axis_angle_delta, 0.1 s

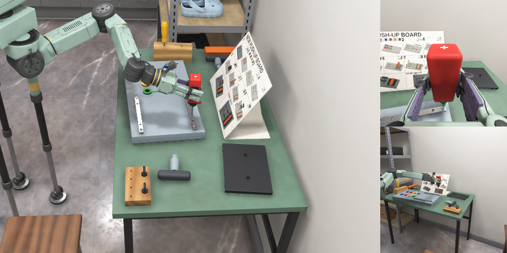R 882 159 225, 86 39 -33, 41 -91 0, 41. Base. Camera 1365 -1124 1197, -28 71 -64, 91 41 6

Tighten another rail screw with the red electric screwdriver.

position: -4.2 -2.8 1.0; rotation: -0.02 0.05 1.00 1.9; gripper: 3.2
base: 0.0 0.0 0.0
